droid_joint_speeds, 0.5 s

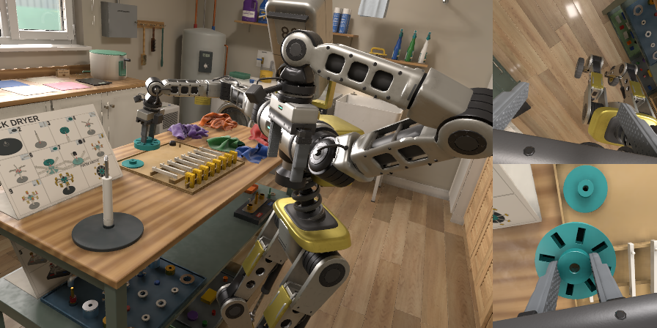R joints 95 84 -96 91 -96 84 47, 415 -519 160, 11 -9 -99, -64 -77 0, 37. L joints 26 124 20 131 -34 101 -136, 199 277 388, 0 0 -100, 0 -100 0, 110. Torso joints 411. Base. Camera 478 857 631, -31 -88 -37, -95 29 11

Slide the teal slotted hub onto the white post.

[0.25, -0.35, -0.02, 0.29, 0.10, 0.24, 0.50, 0.76, 0.00, 0.00, 0.00, 0.00, 0.00, 0.00, 0.00, 0.00, 0.001, 0.000, 0.000, 0.000]
